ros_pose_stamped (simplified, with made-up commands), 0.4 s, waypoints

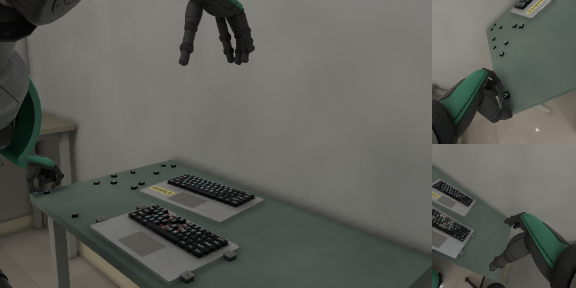R 418 -265 454, 0 0 -100, 100 0 0, 96, tips 15 -12 123, 21 106 124, 4 106 125, -13 107 122, -28 104 102. L 371 419 7, 2 0 -100, -100 -9 -2, 17, tips 17 -25 106, 17 -70 107, 6 -44 74, -10 -40 66, -21 -39 60. Base. Camera -89 -810 500, 67 69 -26, 72 -69 2
right_pose: {position: {x: 0.4182, y: -0.2646, z: 0.4539}, orientation: {x: -0.706, y: -0.708, z: -0.001, w: 0.002}}
right_gripper: {position: 0.0960}
right_thumb: {thumb_x: 0.0149, thumb_y: -0.0120, thumb_z: 0.1231}
right_index: {index_x: 0.0211, index_y: 0.1056, index_z: 0.1242}
right_middle: {middle_x: 0.0039, middle_y: 0.1063, middle_z: 0.1253}
right_ring: {ring_x: -0.0126, ring_y: 0.1067, ring_z: 0.1216}
right_little: {little_x: -0.0281, little_y: 0.1044, little_z: 0.1022}
left_pose: {position: {x: 0.3710, y: 0.4193, z: 0.0072}, orientation: {x: -0.737, y: 0.676, z: -0.006, w: 0.006}}
left_gripper: {position: 0.0169}
left_thumb: {thumb_x: 0.0166, thumb_y: -0.0247, thumb_z: 0.1063}
left_index: {index_x: 0.0170, index_y: -0.0696, index_z: 0.1075}
left_middle: {middle_x: 0.0064, middle_y: -0.0435, middle_z: 0.0742}
left_ring: {ring_x: -0.0096, ring_y: -0.0404, ring_z: 0.0664}
left_little: {little_x: -0.0212, little_y: -0.0388, little_z: 0.0598}
base: {forward: 0.0000, left: 0.0000, turn_left: 0.000}

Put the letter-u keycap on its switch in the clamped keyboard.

right_pose: {position: {x: 0.4184, y: -0.2644, z: 0.4538}, orientation: {x: -0.706, y: -0.708, z: -0.001, w: 0.002}}
left_pose: {position: {x: 0.3733, y: 0.4192, z: 0.0018}, orientation: {x: -0.734, y: 0.679, z: -0.006, w: 0.006}}
left_gripper: {position: 0.0092}
left_thumb: {thumb_x: 0.0176, thumb_y: -0.0287, thumb_z: 0.1063}
left_index: {index_x: 0.0173, index_y: -0.0621, index_z: 0.1075}
left_middle: {middle_x: 0.0064, middle_y: -0.0428, middle_z: 0.0742}
left_ring: {ring_x: -0.0097, ring_y: -0.0405, ring_z: 0.0665}
left_little: {little_x: -0.0215, little_y: -0.0390, little_z: 0.0593}
